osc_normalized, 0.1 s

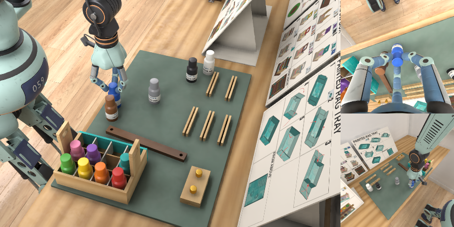R 316 -15 89, 1 0 -100, 79 61 1, 24, tips 0 -20 147, 18 10 147, -18 10 147. Base. Camera 676 -772 821, -17 68 -72, 97 26 2

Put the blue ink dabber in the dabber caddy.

[0.000, 0.000, 0.000, 0.000, 0.000, 0.000, 0.90, 0.000, 0.029, -0.018, -0.034, -0.015, -0.024, 0.041, -0.021, -0.024, 0.000, 0.000, 0.000]
